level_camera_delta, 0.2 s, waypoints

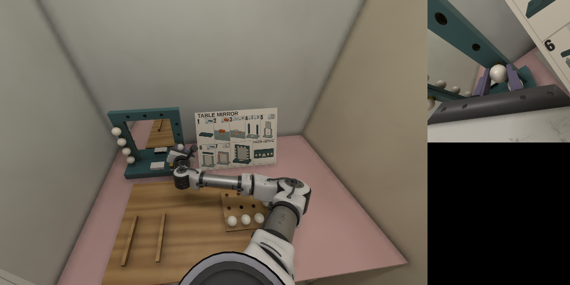R -163 526 549, -23 23 95, 86 51 8, 34. Base. Head 15 42. Camera 670, 0 67 74, 100 0 0

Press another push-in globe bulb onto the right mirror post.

R499500510500500500490
